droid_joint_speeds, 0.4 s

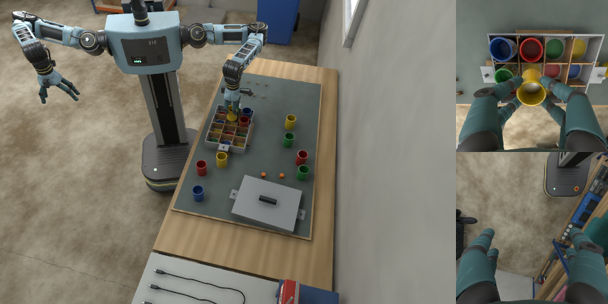R joints 48 112 -28 132 -65 96 119, 296 -370 232, 0 0 -100, 0 100 0, 112, tips 19 -66 131, 19 66 131, -19 66 131, -19 -66 131. L joints 46 91 -42 125 -87 93 14, 362 360 135, 0 0 -100, 94 -35 0, 24, tips 19 19 130, 19 -21 131, -19 -22 131, -19 20 131. Torso joints 692. Base. Camera 1359 204 1135, -60 8 -80, 13 99 1

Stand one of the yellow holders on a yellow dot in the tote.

[0.00, 0.00, 0.00, 0.00, 0.00, 0.00, 0.00, 0.00, 0.000, 0.000, 0.000, 0.000, 0.000, 0.000, 0.000, 0.000, 0.000, 0.000, 0.000, 0.000, -0.20, -0.02, -0.18, -0.02, -0.24, -0.30, 0.01, 0.92, -0.001, 0.001, 0.003, 0.003, 0.000, 0.000, 0.003, 0.003, 0.000, 0.003, 0.000, 0.002, 0.000, 0.000, 0.000, 0.000]
